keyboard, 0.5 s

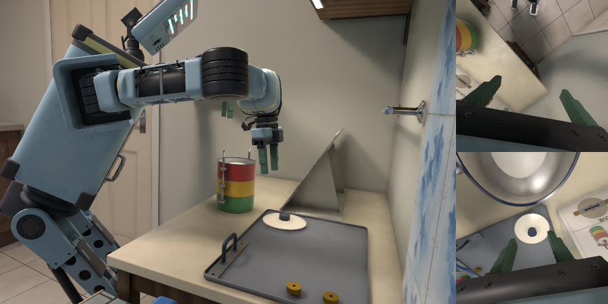R 133 189 905, 12 99 -9, 56 1 83, 57. L -3 51 1305, 0 100 0, -22 0 98, 110. Base. Camera 346, 1 16 99, 100 -4 0

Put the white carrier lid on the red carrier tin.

R> d42 f78 s36 i4 j6 x6
